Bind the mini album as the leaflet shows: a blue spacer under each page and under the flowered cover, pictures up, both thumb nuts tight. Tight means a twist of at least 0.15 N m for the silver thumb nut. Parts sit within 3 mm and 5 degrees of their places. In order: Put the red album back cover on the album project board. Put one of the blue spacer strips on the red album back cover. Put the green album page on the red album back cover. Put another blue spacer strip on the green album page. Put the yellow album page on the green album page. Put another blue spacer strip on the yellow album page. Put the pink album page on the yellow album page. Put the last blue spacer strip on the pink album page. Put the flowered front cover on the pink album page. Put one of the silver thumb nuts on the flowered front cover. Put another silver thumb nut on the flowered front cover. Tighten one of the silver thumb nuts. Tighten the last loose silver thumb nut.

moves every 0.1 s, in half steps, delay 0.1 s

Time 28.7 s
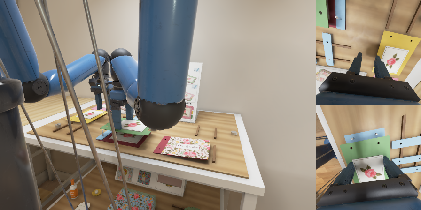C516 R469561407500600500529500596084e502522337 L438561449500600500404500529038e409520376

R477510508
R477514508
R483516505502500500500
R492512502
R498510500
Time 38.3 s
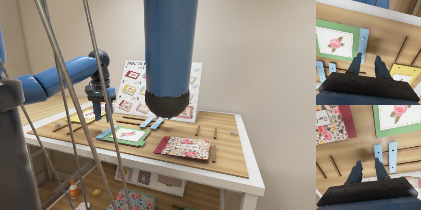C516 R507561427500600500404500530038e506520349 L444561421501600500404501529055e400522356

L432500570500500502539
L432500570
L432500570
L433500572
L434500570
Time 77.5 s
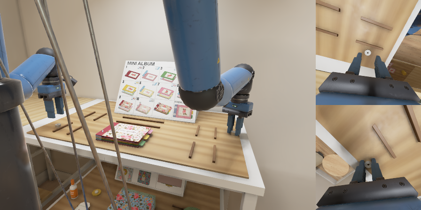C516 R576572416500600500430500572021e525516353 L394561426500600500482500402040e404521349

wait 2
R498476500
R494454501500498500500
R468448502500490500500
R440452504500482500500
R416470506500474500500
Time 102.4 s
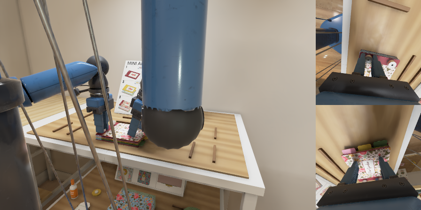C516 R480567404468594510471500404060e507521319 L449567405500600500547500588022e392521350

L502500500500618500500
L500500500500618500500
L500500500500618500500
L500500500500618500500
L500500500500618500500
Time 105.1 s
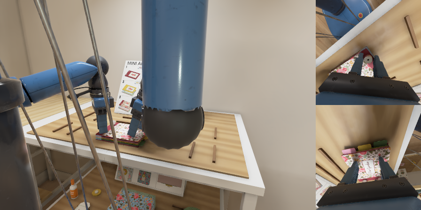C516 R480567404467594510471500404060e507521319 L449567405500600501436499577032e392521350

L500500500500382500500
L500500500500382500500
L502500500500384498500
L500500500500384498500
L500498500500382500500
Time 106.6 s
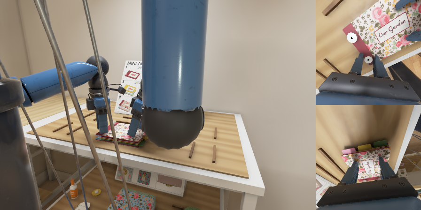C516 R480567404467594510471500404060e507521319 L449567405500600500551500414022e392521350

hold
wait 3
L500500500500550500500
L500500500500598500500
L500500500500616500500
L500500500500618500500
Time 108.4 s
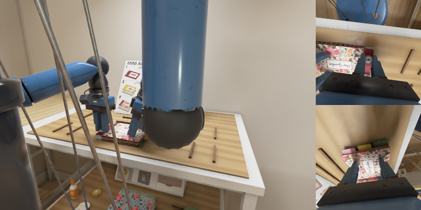C516 R480567404467594510471500404060e507521319 L449567405500600500418500557021e392521350

L500500500500618500500
L500500500500618500500
L500500500500618500500
L500500500500618500500
L500500500500618500500
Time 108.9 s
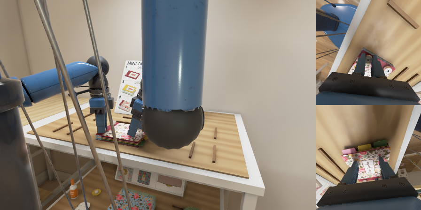C516 R480567404467594510471500404060e507521319 L449567405500600500516500599021e392521350

L500500500500616500500
L500500500500618500500
L500500500500618500500
L500500500500618500500
L500500500500618500500
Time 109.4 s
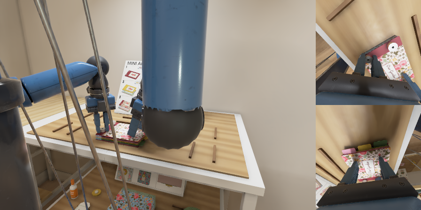C516 R480567404467594510471500404060e507521319 L449567405500600500592500540021e392521350

L500500500500618500500
L500500500500608500511
L500500500500568500500
L500500500500524500500
hold
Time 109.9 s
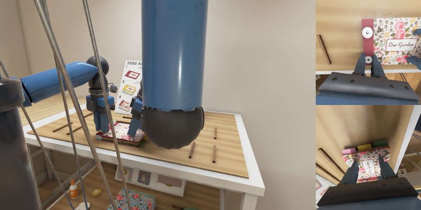C516 R480567404467594510471500404060e507521319 L449567405500600500585500448023e392521350

hold
hold
L500500502500454500500
L500500502500406500500
L500498500500390500500
L500498500500388500500
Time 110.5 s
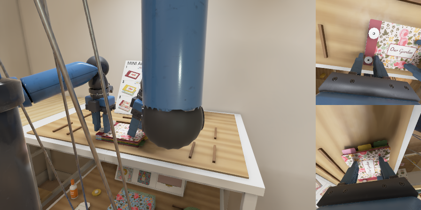C516 R480567404467594510471500404060e507521319 L449567405500600500599500489032e392521350

L500500500500388500500
L502500500500390500500
L502500500500390500500
L500500502500388500500
L500500502500388500500
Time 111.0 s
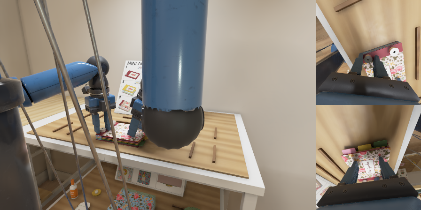C516 R480567404467594510471500404060e507521319 L449567405500600500559500581032e392521350

L500500500500388500500
L500500500500388500500
L500500500500390500500
L500500500500390500500
L500500500500388500500
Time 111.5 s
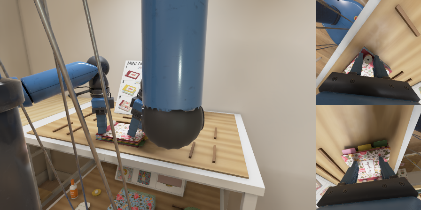C516 R480567404467594510471500404060e507521319 L449567405500600500468500595032e392521350

L500500500500388498500
L500500500500390498500
L500500500500388500500
L500498500500388500500
L500498502500390500500
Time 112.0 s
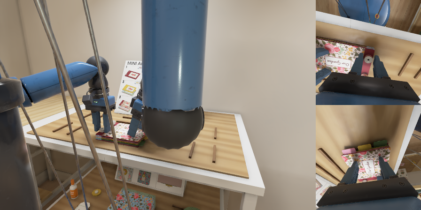C516 R480567404467594510471500404060e507521319 L449567405500600500400500507032e392521350

L500500500500390500500
L500500500500388500500
L500500500500388500500
L500500502500388500500
L500500500500396500485
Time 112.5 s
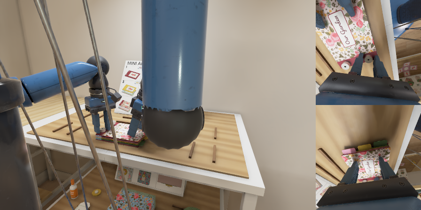C516 R480567404467594510471500404060e507521319 L449567405500600500444500417032e392521350

L500500500500436500500
hold
hold
hold
hold
L500500500500548500500
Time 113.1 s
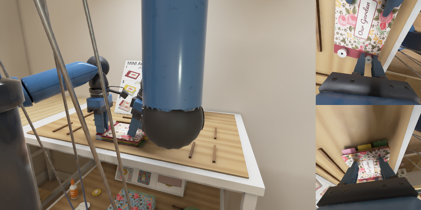C516 R480567404467594510471500404060e507521319 L449567405500600500480500402022e392521350

L500500500500596500500
L500500500500612500500
L500500500500612500500
L500500500500614500500
L500500500500614500500
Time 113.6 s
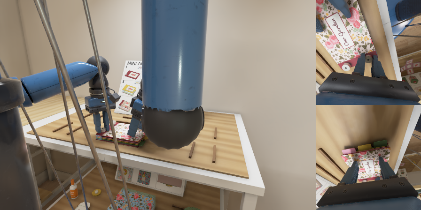C516 R480567404467594510471500404060e507521319 L449567405500600500411500454022e392521350

L500500500500614500500
L500500500500614500500
L500500502500614500500
L500500502500614500500
L502500502500614500500
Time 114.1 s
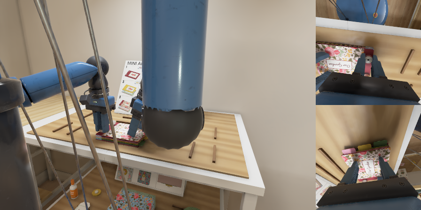C516 R480567404467594510470500404060e507521319 L449567405500600500417500556021e392521350

L502500500500614502500
L500500500500614502500
L500500500500616500500
L500500500500616500500
L500500500500608500500
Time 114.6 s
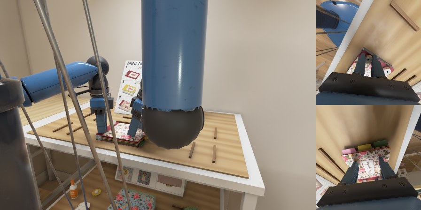C516 R480567404467594510470500404060e507521319 L449567405500600500510500599021e392521350

L500500500500568500500
hold
hold
L502500500500502500500
hold
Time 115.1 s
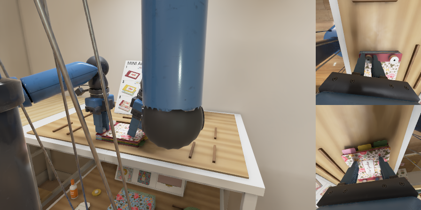C516 R480567404467594510470500404060e507521319 L449567405500600500548500587022e392521350

L500500500500508500500
L500500500500544500500
L500500500500576500500
L500500500500558500500
hold
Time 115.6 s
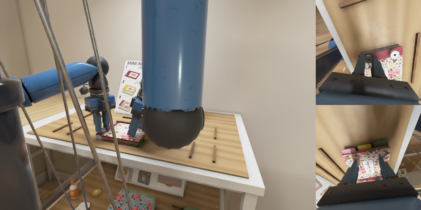C516 R480567404467594510470500404060e507521319 L449567405500600500573500568021e392521350

hold
L502500500500502500500
L502500500500502500519
hold
hold
hold
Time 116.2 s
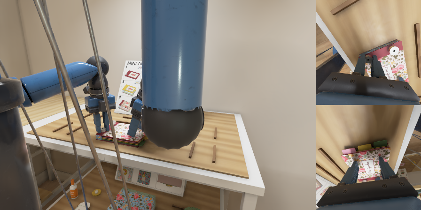C516 R480567404468594510470500404060e507521319 L449567405500600500579500561029e392521350

hold
hold
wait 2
L500486502500496500500
L501474504500488500500
L501476506500458500500
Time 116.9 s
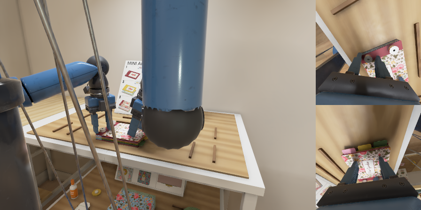C516 R480567404467594510470500404060e507521319 L449566405500600500578500562040e392521350

L501486506500428500500
L502490508500416500500
L502492508500414500500
L503494507500412500500
L504494509500412500500
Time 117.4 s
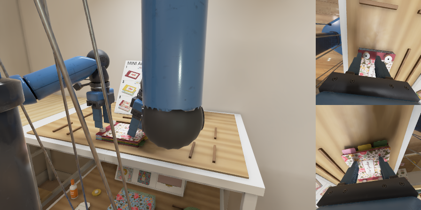C516 R480567404467594510470500404060e507521319 L450562407500600501519499598040e394521352

L504496511498412500500
L504496511500412500500
L504496511500414500500
L504496509500414500500
L502498512500412500500
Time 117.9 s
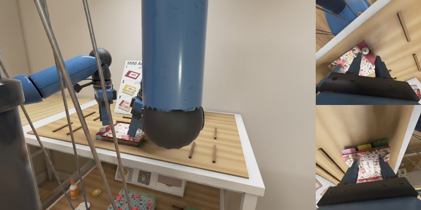C516 R480567404467594510470500404060e507521319 L451561410500600500447500585040e396521354

L502500512500412500500
L504500511500414500500
L504498511500414500500
L504498511500412498500
L504498511500412498500
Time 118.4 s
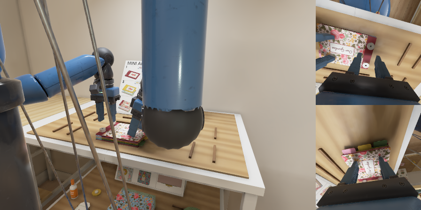C516 R480567404467594510470500404060e507521319 L452560413500600500400500510040e399522357

L504500509500412500500
L504500509500414500500
L504498511500414500500
L503498514500412500500
L502500512500412500500
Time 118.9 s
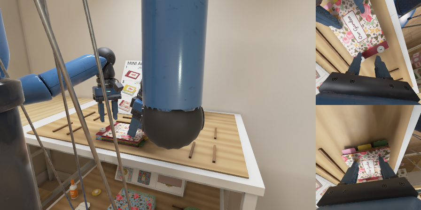C516 R480567404467594510470500404060e507521319 L453560416500600500426500433040e401522359

L504500511500414500500
L504498511500414500500
L504498511500412500500
L504498511502412500500
L504500511502412500500
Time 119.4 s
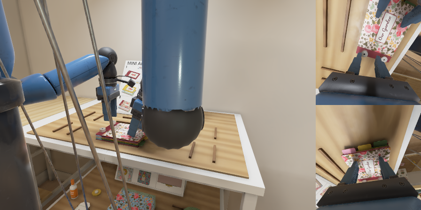C516 R480567404467594510470500404060e507521319 L454560419500600500500500400040e403522361

L504500511500414500500
L504498509500420500500
L501498506500450500500
L500500502500482500500
hold
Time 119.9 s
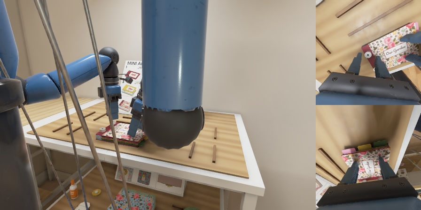C516 R480567404467594510470500404060e507521319 L454560421500600500560500420040e404522362

hold
L500514502
L500526502
L500528502
L500524502
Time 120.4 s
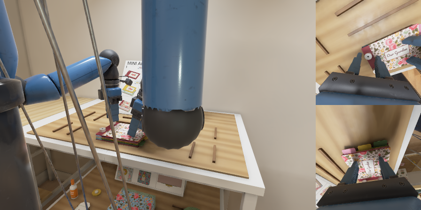C516 R480567404467594510470500404060e507521319 L454564421500600500560500420040e404522362

L500516502
hold
hold
L500500500500500500477
hold
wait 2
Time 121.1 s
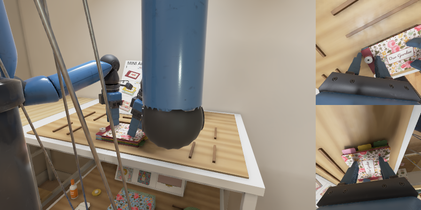C516 R480567404467594510470500404060e507521319 L455566422500600500560500420040e404522362

hold
hold
hold
hold
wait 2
L500500500500550500500
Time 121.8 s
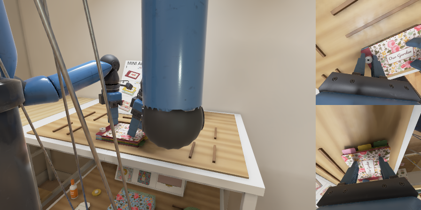C516 R480567404467594510470500404060e507521319 L455566422500600500560500420021e404522362

L500500500500600500500
L500500500500616500500
L500500500500616500500
L498500502500618500500
L498500502500618500500
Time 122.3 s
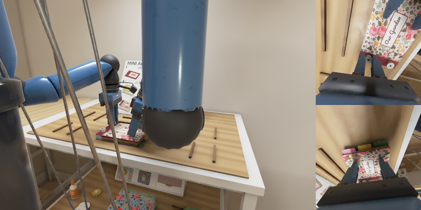C516 R480567404467594510470500404060e507521319 L455566422500600500472500404021e404522362

L498500502500618500500
L500500502500618500500
L500500502500618500500
L500500502500618500500
L500500502500618500500
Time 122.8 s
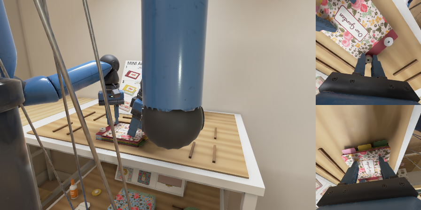C516 R480567404467594510470500404060e507521319 L454566421500600500400500495021e404522362

L500500502500618500500
L500500502500616500500
L500500502500616500500
L502500502502618500500
L502500502500618500500
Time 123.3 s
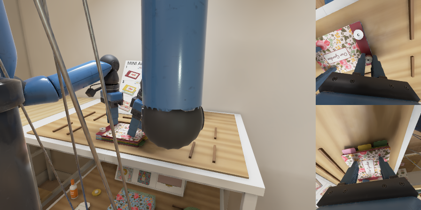C516 R480567404467594510470500404060e507521319 L454566422500600500451500587021e404522362

L502500502500618500500
L502500500500618500500
L502500500500618500500
L502500500500618500500
L502500500500618500500
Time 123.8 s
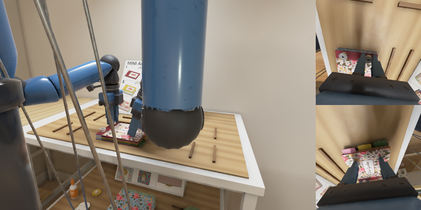C516 R480567404468594510470500404060e507521319 L454567422500600500547500588021e404522362

L502500500500618500500
L502500498500618500500
L500500498500618500500
L500500498500618500500
L500500498500610500511
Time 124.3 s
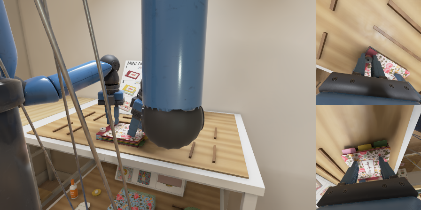C516 R480567404467594510471500404060e507521319 L455567422500600500599500485021e404522362

L500500498500568500500
L500500498500524500500
hold
hold
hold
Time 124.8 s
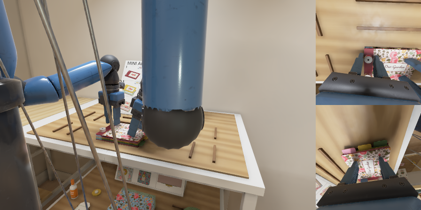C516 R480567404467594510471500404060e507521319 L455567422500600500590500455032e404522362

hold
hold
L500500502500450500500
L500500502500400500500
L500498500500384500500
L500498500500384500500
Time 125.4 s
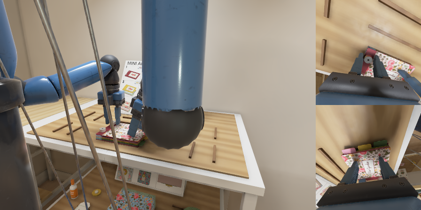C516 R480567404467594510471500404060e507521319 L455566422500600500599500513032e404522362

L500500500500382500500
L500500500500382500500
L500500500500382500500
L500500500500382500500
L500500500500382500500
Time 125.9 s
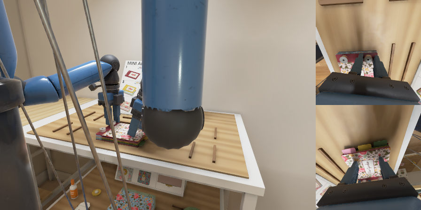C516 R480567404467594510471500404060e507521319 L454567422500600500531500595032e404522362

L500500500500382500500
L500500500500384498500
L500500502500384498500
L500500500500382500500
L500500500500382500500
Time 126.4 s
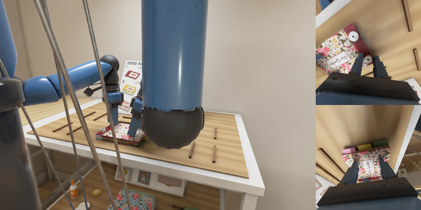C516 R480567404467594510471500404060e507521319 L454567422500600500437500578032e404522362

L500500500500382500500
L500500500500382500500
L500500500500382500500
L500500500500382498500
L500498502500382498500
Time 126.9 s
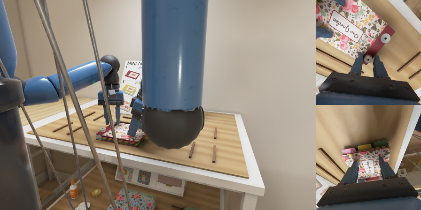C516 R480567404467594510471500404060e507521319 L454567422500600500406500466032e404522362

L500498502500382500500
L502500500500384500500
L502500500500384500500
L500500500500382500500
L500500500500382500500
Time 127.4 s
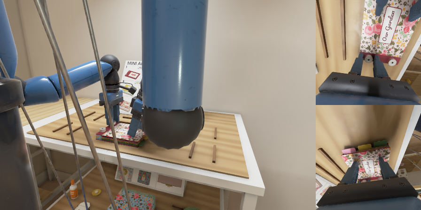C516 R480567404467594510471500404060e507521319 L455566422500600500489500401032e404522362

L500500500500382500500
L500500500500390500485
L500500500500432500500
L500500500500476500500
hold
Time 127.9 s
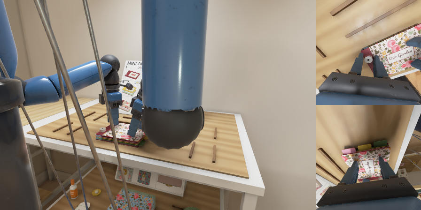C516 R480567404467594510471500404060e507521319 L455567422500600500560500420023e404522362

hold
hold
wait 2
L500500500500550500500
L500500500500600500500
L500500500500616500500
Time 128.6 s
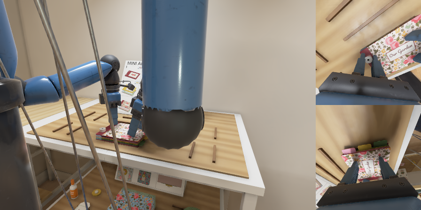C516 R480567404467594510471500404060e507521319 L455567422500600500527500404022e404522362

L498500502500618500500
L498500502500618500500
L498500502500616500500
L498500502500616500500
L500500502500618500500
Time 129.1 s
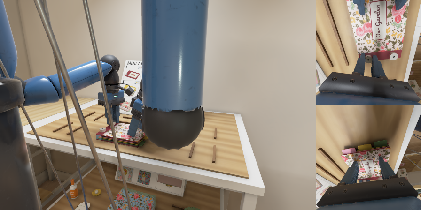C516 R480567404467594510471500404060e507521319 L455567422500600500426500433022e404522362

L500500502500618500500
L500500502500618500500
L500500502500618500500
L500500502500618500500
L500500502500618500500
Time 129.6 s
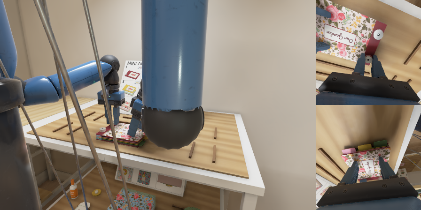C516 R480567404467594510470500404060e507521319 L454567422500600500408500538022e404522362

L500500502500618500500
L500500502500618500500
L500500502500618500500
L500500502500618500500
L500500502500618500500
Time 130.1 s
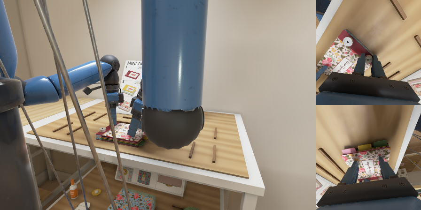C516 R480567404467594510470500404060e507521319 L454567422500600500494500600022e404522362

L500500500500618500500
L500500500500618500500
L500500500500616500500
L500500500500616500500
L500500500500618500500
